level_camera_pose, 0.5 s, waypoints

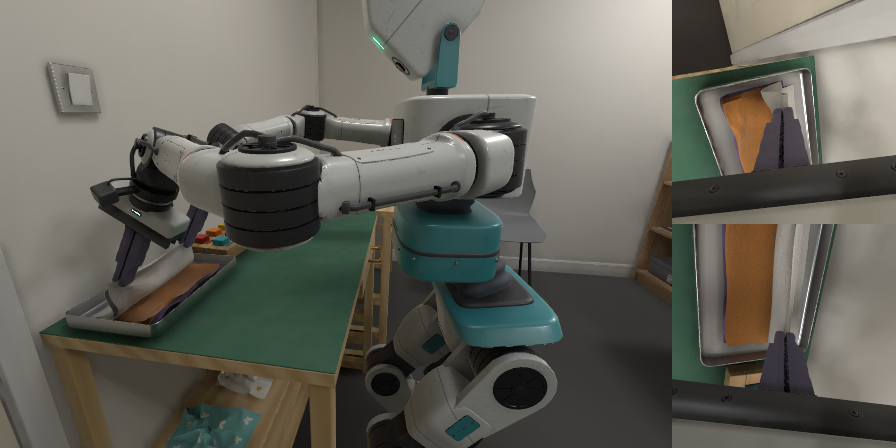R -352 270 720, -49 87 10, -85 -50 17, 2. L -386 270 535, -49 87 9, -85 -50 17, 2. Base. Camera 357, 0 31 95, 100 1 0
R412567430451587510415450517002 L404568384451587509415450517002 B500500500

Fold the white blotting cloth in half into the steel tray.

R419574429455589509413454518000 L410574382455589509413454517000
